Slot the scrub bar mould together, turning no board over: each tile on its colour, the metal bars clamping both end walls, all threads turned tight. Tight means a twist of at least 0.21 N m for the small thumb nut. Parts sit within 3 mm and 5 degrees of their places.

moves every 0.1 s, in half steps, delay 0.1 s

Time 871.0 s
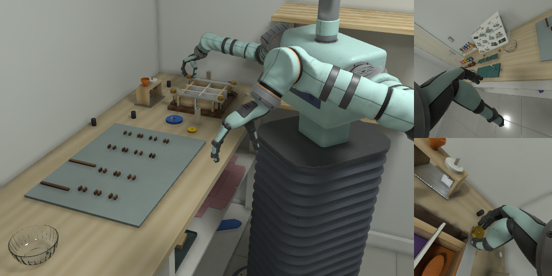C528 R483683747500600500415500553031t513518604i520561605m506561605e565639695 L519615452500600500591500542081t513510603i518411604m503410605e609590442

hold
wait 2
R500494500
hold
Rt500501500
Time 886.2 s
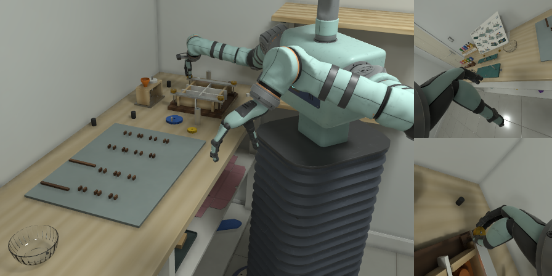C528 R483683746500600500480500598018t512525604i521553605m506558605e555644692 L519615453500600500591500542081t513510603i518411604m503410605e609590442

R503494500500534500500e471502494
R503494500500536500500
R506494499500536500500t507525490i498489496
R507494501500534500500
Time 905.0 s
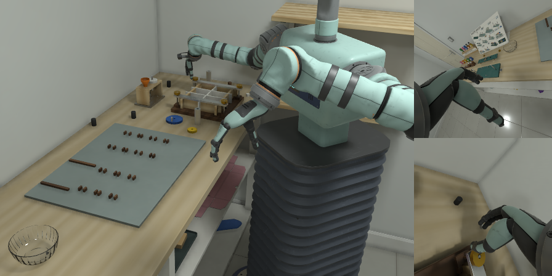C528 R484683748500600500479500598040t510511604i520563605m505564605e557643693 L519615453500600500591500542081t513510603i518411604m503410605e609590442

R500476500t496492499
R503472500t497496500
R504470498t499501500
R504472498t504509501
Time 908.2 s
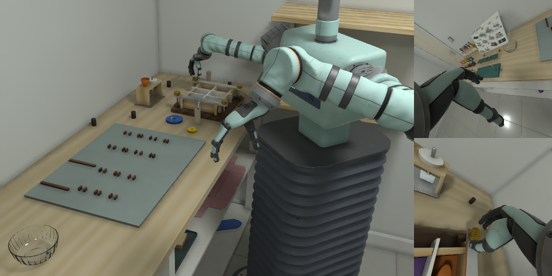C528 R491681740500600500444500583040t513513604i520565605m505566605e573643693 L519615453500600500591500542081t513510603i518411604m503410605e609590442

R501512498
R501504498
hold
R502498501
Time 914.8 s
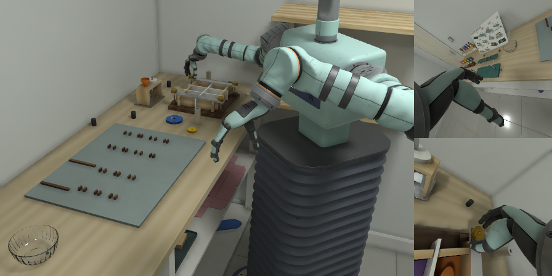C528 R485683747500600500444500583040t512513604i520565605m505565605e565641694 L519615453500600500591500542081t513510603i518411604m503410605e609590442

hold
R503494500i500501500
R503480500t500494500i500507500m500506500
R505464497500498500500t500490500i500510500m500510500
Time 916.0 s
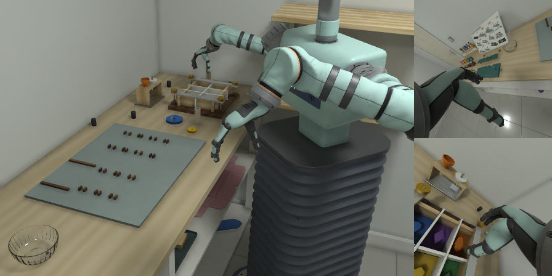C528 R500668727500600501417499556060t512503604i520575605m505575605e588637692 L519615452500600500591500542081t513510603i518411604m503410605e609590442

R546490434498464499500e559500476
R546492434497464500500e554504472
R543492437497466500500e545518467
R540492442498470499500e535524467
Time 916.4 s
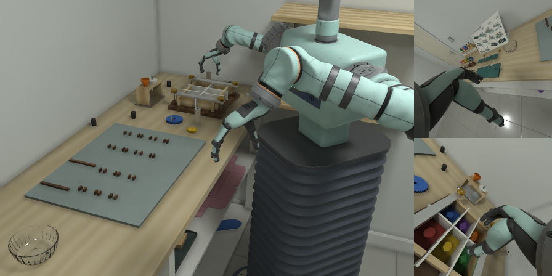C528 R510667712500600501406500533060t512503604i520575605m505575605e600639686 L519615452500600500591500542081t513510603i518411604m503410605e609590442

R531494456498476499500
R523496469498482499500
R511496483
hold
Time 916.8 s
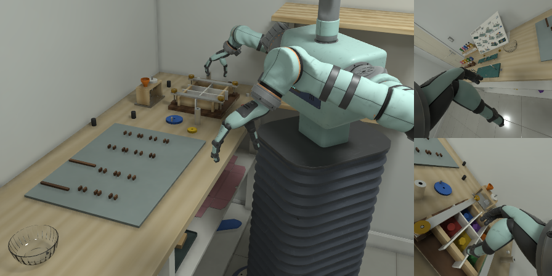C528 R514666705500600501402500520060t512503604i520575605m505575605e605640682 L519615452500600500591500542081t513510603i518411604m503410605e609590442

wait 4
R500498500
hold
R499498502
hold
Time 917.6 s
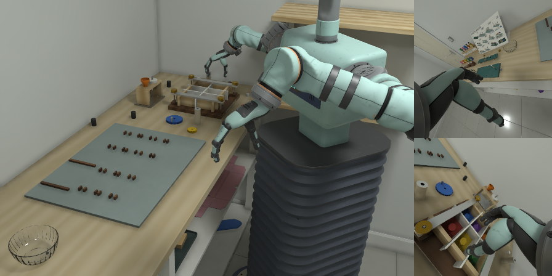C528 R514666705501600500402500520060t512503604i520575605m505575605e605640682 L519615452500600500591500542081t513510603i518411604m503410605e609590442

R500498500
hold
hold
hold
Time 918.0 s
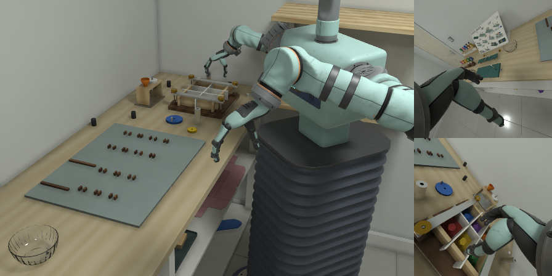C528 R514666705501600500402500520060t512503604i520575605m505575605e605640682 L519615452500600500591500542081t513510603i518411604m503410605e609590442

hold
hold
hold
hold
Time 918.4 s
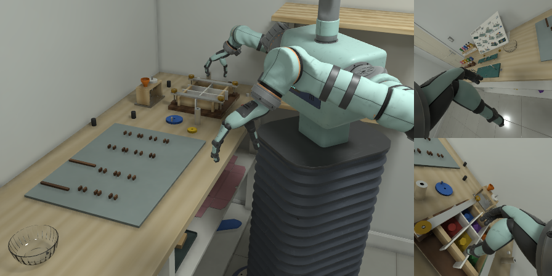C528 R514666705501600500402500520060t512503604i520575605m505575605e605640682 L519615452500600500591500542081t513510603i518411604m503410605e609590442

done
